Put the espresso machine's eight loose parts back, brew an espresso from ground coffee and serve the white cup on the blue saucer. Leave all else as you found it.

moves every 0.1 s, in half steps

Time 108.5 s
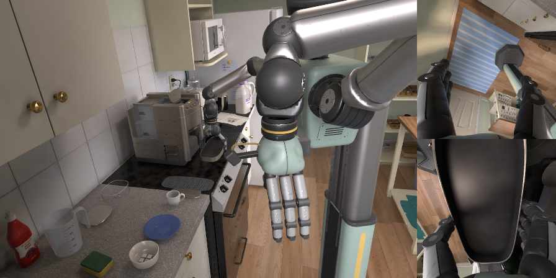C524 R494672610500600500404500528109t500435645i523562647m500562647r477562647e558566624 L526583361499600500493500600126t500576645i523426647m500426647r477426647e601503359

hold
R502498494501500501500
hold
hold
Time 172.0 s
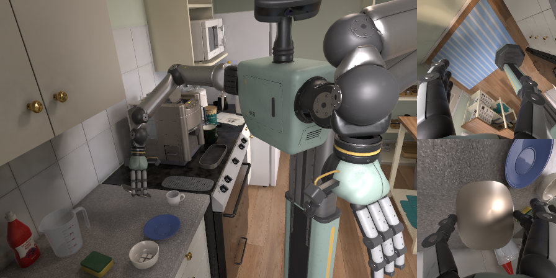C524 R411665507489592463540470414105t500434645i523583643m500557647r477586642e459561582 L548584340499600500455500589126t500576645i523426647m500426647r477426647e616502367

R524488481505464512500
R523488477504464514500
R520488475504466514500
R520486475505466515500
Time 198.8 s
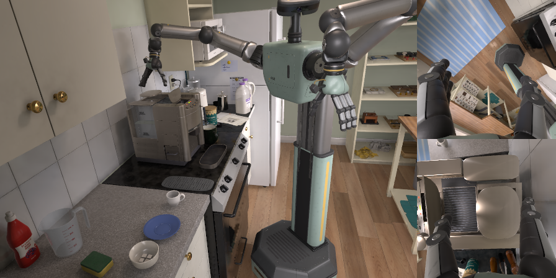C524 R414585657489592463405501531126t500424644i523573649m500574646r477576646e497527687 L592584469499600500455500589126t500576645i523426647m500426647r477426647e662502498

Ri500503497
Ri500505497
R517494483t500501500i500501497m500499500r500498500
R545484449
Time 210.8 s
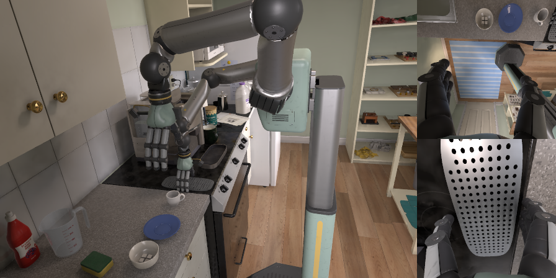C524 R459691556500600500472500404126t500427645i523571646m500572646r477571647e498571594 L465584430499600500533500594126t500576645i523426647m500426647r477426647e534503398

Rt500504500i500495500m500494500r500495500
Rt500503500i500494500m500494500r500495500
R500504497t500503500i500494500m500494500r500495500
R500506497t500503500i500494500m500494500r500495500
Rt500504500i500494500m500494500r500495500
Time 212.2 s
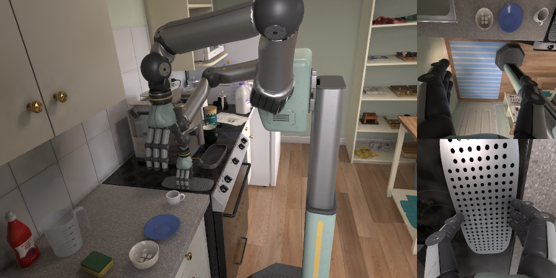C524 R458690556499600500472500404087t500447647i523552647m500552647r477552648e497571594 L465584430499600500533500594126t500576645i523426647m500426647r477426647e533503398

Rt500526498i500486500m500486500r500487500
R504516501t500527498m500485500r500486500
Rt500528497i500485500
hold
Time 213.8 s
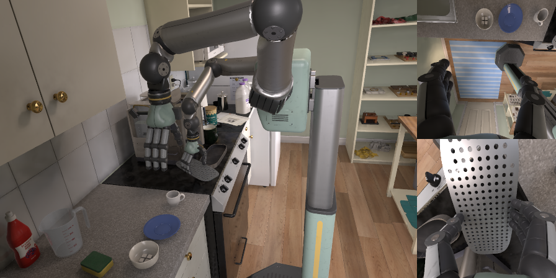C524 R472671560499600501421500438087t500448646i523552647m500552647r477552647e502562610 L464584430499600500533500594126t500576645i523426647m500426647r477426647e534503398

R537494525500538500500
R534498530501538499500
R530500532501538499500
R528502535500538500500
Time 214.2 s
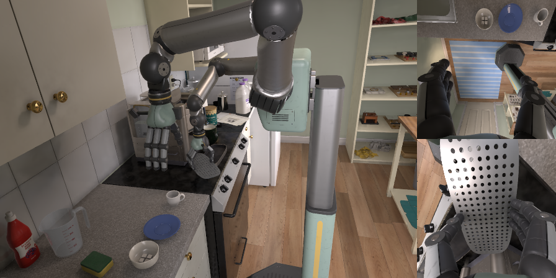C524 R478671566500600501408501460087t500447646i523552647m500552647r477552647e507563619 L465584430499600500533500594126t500576645i523426647m500426647r477426647e533503398

R525502538500538500500
R525502538500538500500e540500557
R524504537500538500500
R522504538500538500500
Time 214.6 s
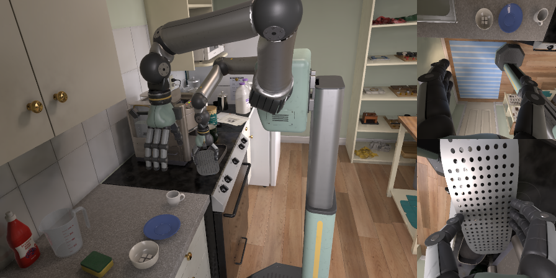C524 R484671576500600501400500492087t500447646i523552647m500552647r477552647e513564628 L465584430499600500533500594126t500576645i523426647m500426647r477426647e533503398

R521506540501538499500
R520506541501538499500
R518506540500536500500
R518506540500536500500
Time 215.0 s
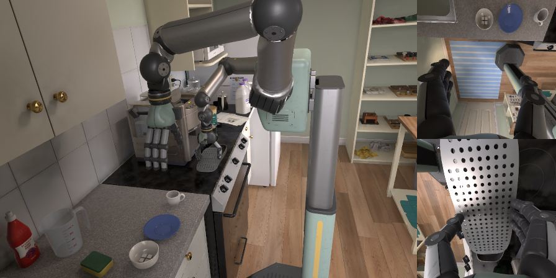C524 R488673586501600501402501521087t500447646i523552647m500552647r477552647e520565635 L464584430499600500533500594126t500576645i523426647m500426647r477426647e533503398

R516506536500534500500e548498545
R510504519501520501500
hold
hold
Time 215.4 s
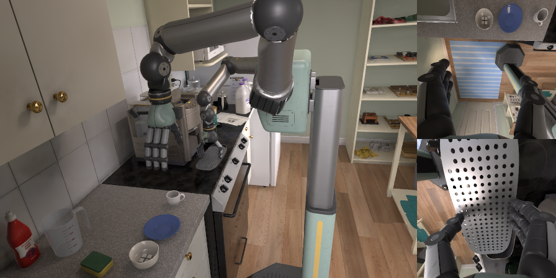C524 R490673590500600501406500533087t500447646i523552647m500552647r477552647e524565639 L465584430499600500533500594126t500576645i523426647m500426647r477426647e534504399

hold
R501500517
R504502538
R506502548499502499500
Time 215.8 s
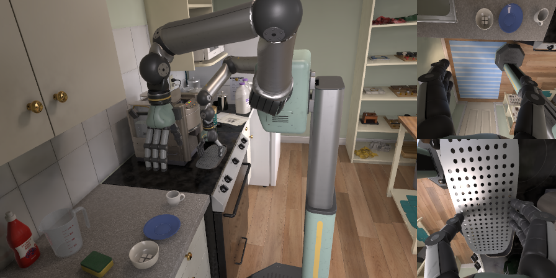C524 R490673594500600501405500533087t500447646i523552647m500552647r477552647e526565641 L464584430499600500533500594126t500576645i523426647m500426647r477426647e534504399

R506502548
R504500546
R504500544
R503500542e546494530
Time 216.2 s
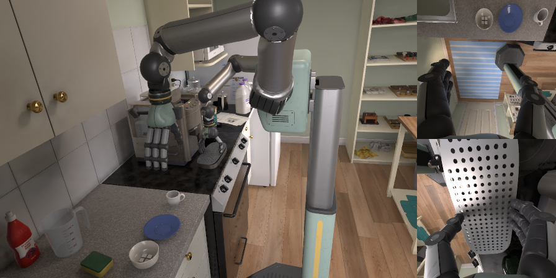C524 R491674606501600500406501533087t500447646i523552647m500552647r477552647e533565647 L465584430499600500533500594126t500576645i523426647m500426647r477426647e534504399

R504502544501500499500e541494526
R504502546e540494524
R504504544
R504512541
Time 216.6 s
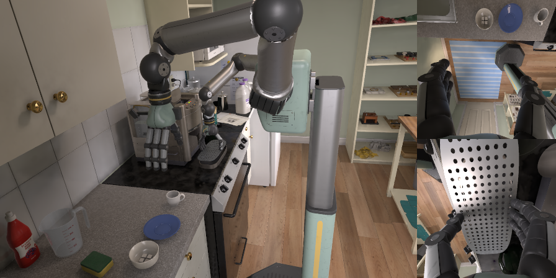C524 R491674617502600500406501533087t500447646i523552647m500552647r477552647e539563650 L465584430499600500533500594126t500576645i523426647m500426647r477426647e534504399

R506524535
R506534527
R502536515
R502522504
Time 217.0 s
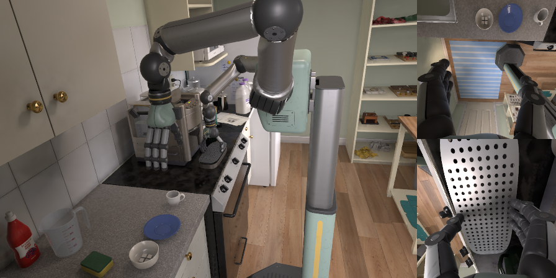C524 R492682622502600500406502533087t500447646i523552647m500552647r477552647e541566651 L465584430499600500533500594126t500576645i523426647m500426647r477426647e534504399

hold
hold
R501500496
hold
R500504497
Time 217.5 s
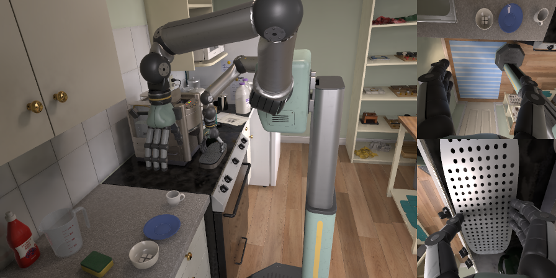C524 R492682622502600501406501533087t500447646i523552647m500552647r477552647e541567651 L465584430499600500533500594126t500576645i523426647m500426647r477426647e534504399

R500508497
R503512497
R504512496
R503498497 L502502494
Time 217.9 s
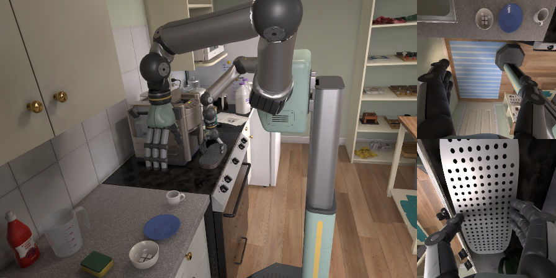C524 R492683622501600500406501533087t500447646i523552647m500552647r477552647e541568651 L465584430499600500533500594126t500576645i523426647m500426647r477426647e534504399

hold
L501502496
hold
hold
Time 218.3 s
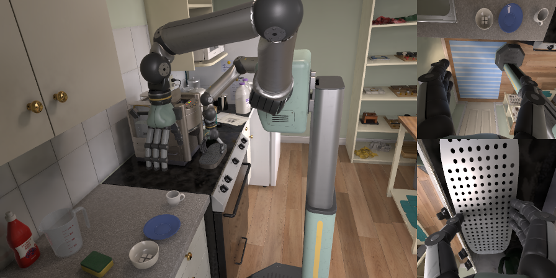C524 R492683622502600500406501533087t500447646i523552647m500552647r477552647e541568651 L465584430499600500533500594126t500576645i523426647m500426647r477426647e534504399

hold
R501500496m500484500r500485500
Rt500522500i500489501m500489501r500490501
Rt500503503i500504502m500503502r500504502
Rt500484500i500517500m500515500r500512500
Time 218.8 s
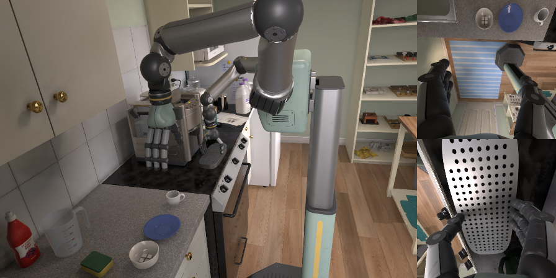C524 R492683622502600501406501533088t500448648i523554648m500554648r477554649e541568651 L465584430499600500533500594126t500576645i523426647m500426647r477426647e534504398

Rt500479498i500516499m500519498r500519498
Rt500477496i500514498r500516498
Rt500484495m500508499
Rt500493498m500503500
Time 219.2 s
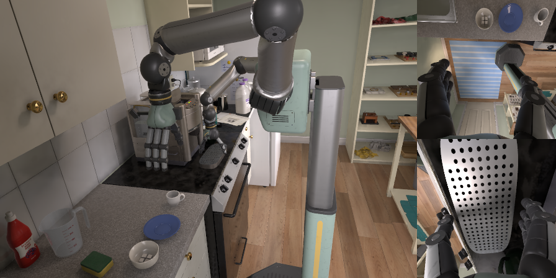C524 R492683622502600501406501533126t500427645i523571647m500571646r477572647e541568651 L465584430499600500533500594126t500576645i523426647m500426647r477426647e534504399

Rt500499500
hold
Rt500502501
Rt500501500
R501500496t500501500
R503480484
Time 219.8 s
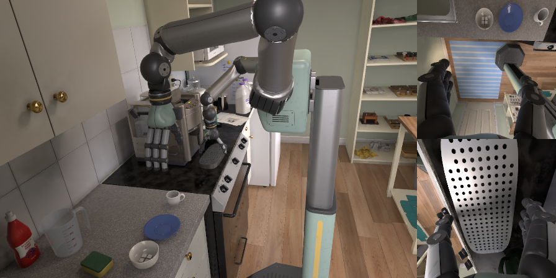C524 R492683622502600501406501533126t500426645i523571647m500572647r477573647e541568651 L465584430499600500533500594126t500576645i523426647m500426647r477426647e534504398

R508452467
R510434458
R511432457
R508452467
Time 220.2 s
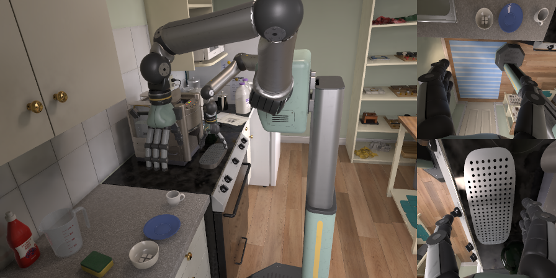C524 R494673616501600501406501533126t500426645i523571647m500572647r477573647e542563652 L465584430499600500533500594126t500576645i523426647m500426647r477426647e534504398

hold
hold
R500502497
Rt500499500i500502500
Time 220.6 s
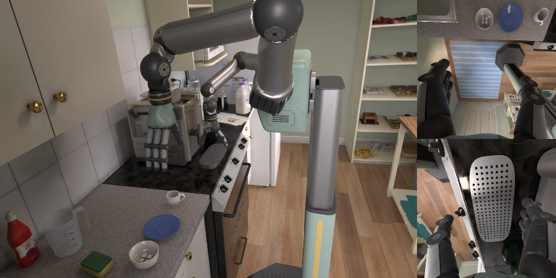C524 R494668614502600501406501534126t500426645i523571647m500572647r477573647e541562651 L465584430499600500533500594126t500576645i523426647m500426647r477426647e534504399

R518506497t500498500i500503500m500502500r500501500e531498517
R540516498i500502500
R554522499m500501500r500501500
R557522499
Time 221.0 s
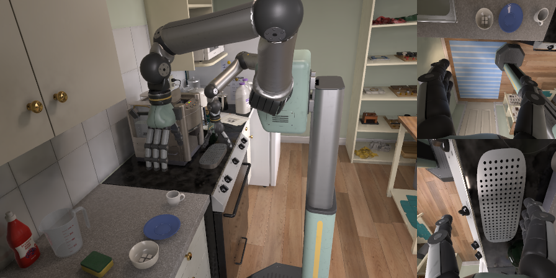C524 R501671614502600501406501533126t500424645i523574646m500574647r477574647e546563653 L465584429499600500533500594126t500576645i523426647m500426647r477426647e534504399

R555522501
R554524499
R541536499
R521546497e527520508
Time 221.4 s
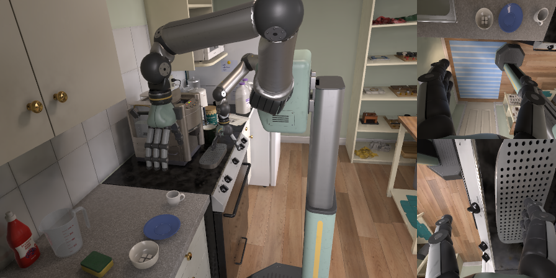C524 R512677615501600501406501533126t500424645i523574646m500574647r477574647e553566656 L465584430499600500533500594126t500576645i523426647m500426647r477426647e534504399

R508538497e517514505
R503516497
hold
hold
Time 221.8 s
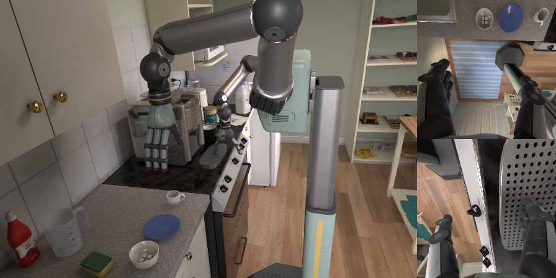C524 R513682615502600501406501533126t500424645i523574646m500574647r477574647e552568656 L465584430499600500533500594126t500576645i523426647m500426647r477426647e534504399

R501500496
hold
R500502497
R500506497
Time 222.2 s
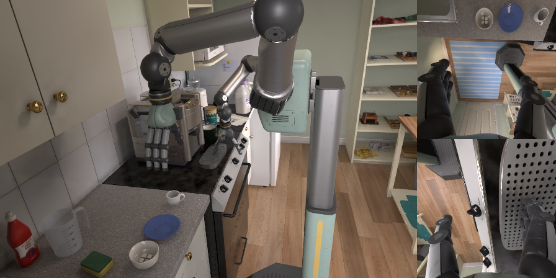C524 R513682615501600501406501533126t500424645i523574646m500574647r477574647e552568656 L465584430499600500533500594126t500576645i523426647m500426647r477426647e534504399

R501510496
R501512496
R500512497
R500512497
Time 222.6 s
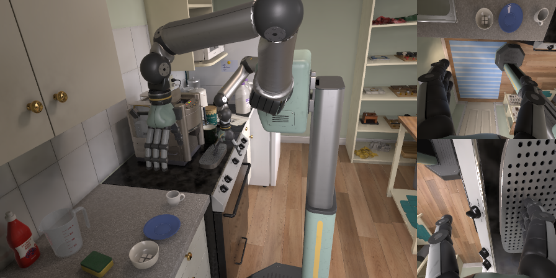C524 R513684615501600501406501534126t500424645i523574646m500574647r477574647e552569656 L465584430499600500533500594126t500576645i523426647m500426647r477426647e534504399

R503498497 L502502494
hold
hold
hold
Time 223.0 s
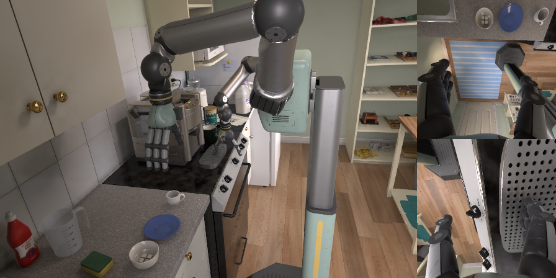C524 R513684615501600501406501533126t500424645i523574646m500574646r477574647e552569656 L465584430499600500533500594126t500576645i523426647m500426647r477426647e534504399

hold
hold
R500500494
R498502496
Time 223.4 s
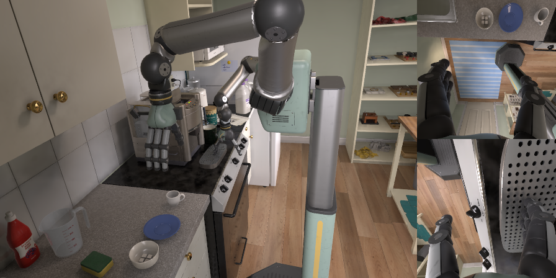C524 R513684615501600501406501533126t500424645i523574646m500574646r477574647e552569656 L465584429499600500533500594126t500576645i523426647m500426647r477426647e534504398

R494502498
R494502498
R496502496
R498502493
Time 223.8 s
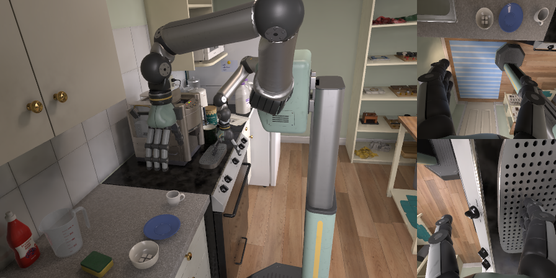C524 R512684615501600501406501533126t500424645i523574646m500574647r477574647e551569655 L465584429499600500533500594126t500576645i523426647m500426647r477426647e534504399

R498502490
R499502489i500499500
Rm500499500
R504502498
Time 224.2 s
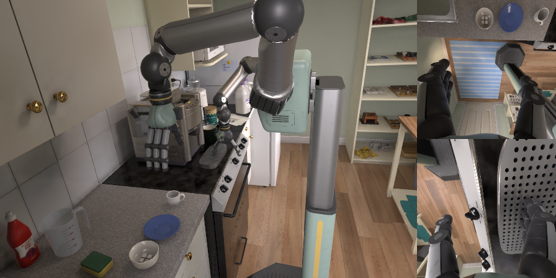C524 R512684614501600501406501534126t500424645i523574646m500574646r477574647e550570655 L465584429499600500533500594126t500576645i523426647m500426647r477426647e534504399

R504502504
R505502507i500499501 L501502496
R505502507
R503502505500500497500
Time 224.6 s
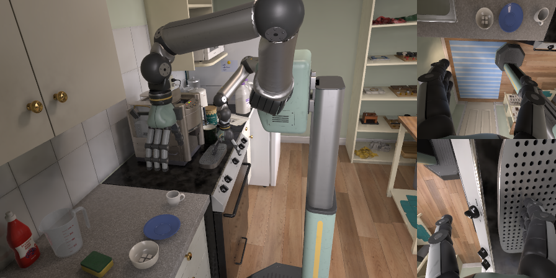C524 R512684615501600501406501533126t500424645i523574646m500574646r477574647e552569656 L465584429499600500533500594126t500576645i523426647m500426647r477426647e534504398

hold
R501502496
R501502490m500500501
R502502489
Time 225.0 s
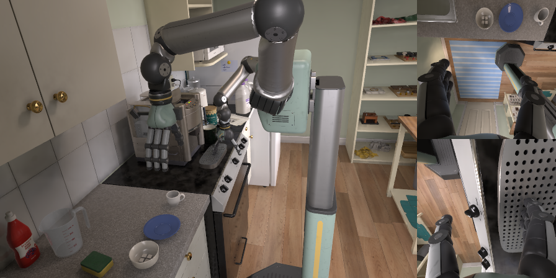C524 R512684615502600501406501533126t500424645i523575647m500574646r477574647e552569656 L465584429499600500533500594126t500576645i523426647m500426647r477426647e534504398

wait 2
Rr500499500
Ri500498501m500498500
hold
R498486496500500500500
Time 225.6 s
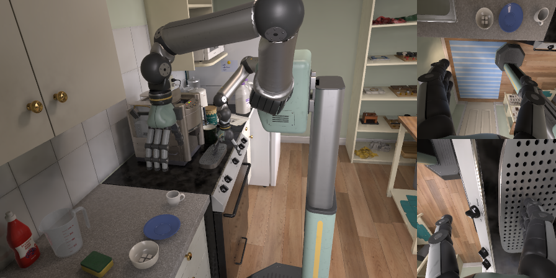C524 R513684615502600501406501533126t500424645i523574647m500574647r477574646e552569656 L465584429499600500533500594126t500576645i523426647m500426647r477426647e534504398

R493456493i500498500
R474442490i500499500
R448452489i500501499m500501500r500501500
R430464489
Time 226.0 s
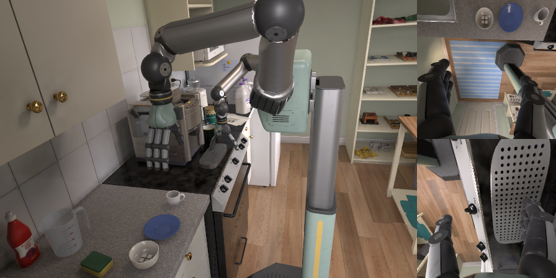C524 R507674614501600501406501533126t500424645i523573647m500573647r477574646e549565655 L465584429499600500533500594126t500576645i523426647m500426647r477426647e534504398

R424470489e467480486
R437476493
R467486495
hold
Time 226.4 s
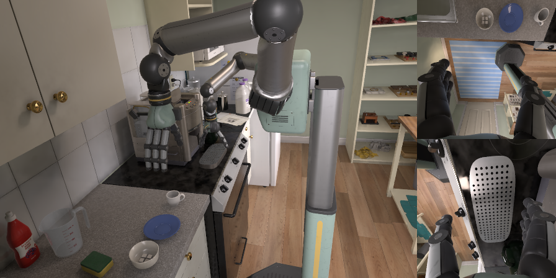C524 R494669613502600501406502533126t500424645i523574646m500574647r477574646e541562651 L464585429500600500533500594126t500576645i523426647m500426647r477426647e534504398

hold
hold
R501502496
hold
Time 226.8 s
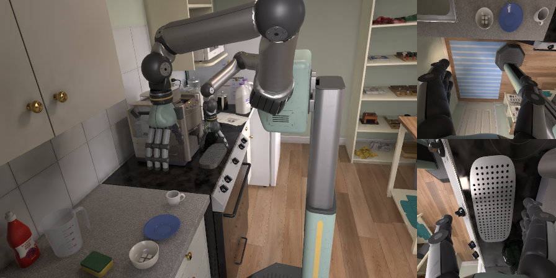C524 R495669613502600501406501533126t500424645i523574646m500574647r477574646e541562651 L465584430499600500533500594126t500576645i523426647m500426647r477426647e534504398

hold
R501502496
hold
hold
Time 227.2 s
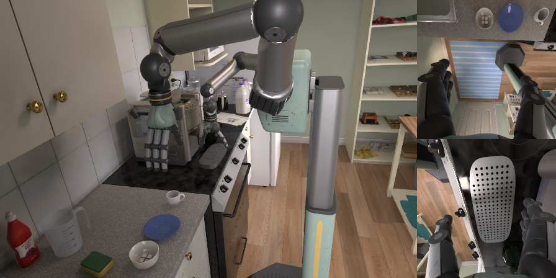C524 R494669613502600501406501533126t500424645i523574646m500574647r477574646e541562651 L465584429499600500533500594126t500576645i523426647m500426647r477426647e534504398

hold
R523510499
R545518500
R558522501
